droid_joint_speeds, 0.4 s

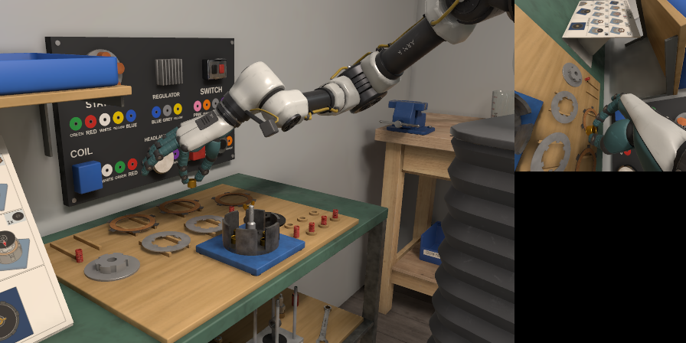R joints -13 56 112 13 -64 28, 411 -515 143, 0 -43 -90, 99 -13 6, 53, tips 18 32 126, 22 60 127, 4 139 114, -16 134 108, -35 118 91. Torso joints 437. Base. Camera 834 285 405, -57 -78 -27, -81 59 1

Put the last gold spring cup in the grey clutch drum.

[0.24, -0.73, 0.21, -0.71, -0.81, 0.02, 0.60, 0.000, 0.000, 0.000, 0.000, 0.000, 0.000, 0.000, 0.000, 0.000, 0.000, 0.000, 0.000, 0.000, 0.000, 0.000, 0.000, 0.000, 0.000, 0.000]
